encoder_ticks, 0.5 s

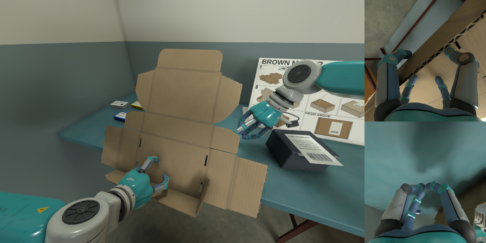R joints 62 21 -63 55 87 -66 -107, 535 -53 843, -4 41 -91, -80 54 28, 97, tips 0 -10 123, 10 0 123, 0 101 104, -10 0 123. L joints 6 37 -70 115 -40 -72 -1, 331 190 769, 83 2 -55, -3 100 -1, 74, tips 0 53 123, 43 0 123, 0 -34 122, -40 0 122. Torso joints 505. Base. Head 21 35. Camera 157 31 1117, 77 29 -57, 35 -94 0
2756,2286,1326,2675,3033,1299,836,97,0,-10,123,10,0,123,0,101,104,-10,0,123,2112,2474,1253,3355,1588,1234,2041,74,0,53,123,43,0,123,0,-34,122,-40,0,122,505,0,0,2048,2283,2441

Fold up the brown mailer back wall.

2798,2217,1307,2623,3039,1307,868,97,0,-10,123,11,0,123,0,100,104,-10,0,123,2130,2480,1269,3362,1622,1236,2027,77,0,53,124,39,0,123,0,-37,122,-45,0,123,506,0,0,2048,2283,2442
